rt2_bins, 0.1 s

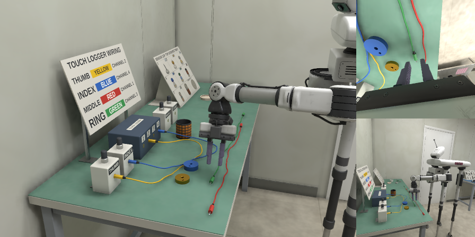R 577 307 63, 0 35 -94, -100 0 0, 26. Base. Camera 398 1232 563, 29 -89 -35, -95 -31 -1

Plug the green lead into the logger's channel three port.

0 128 131 121 128 128 127 196 128 128 128
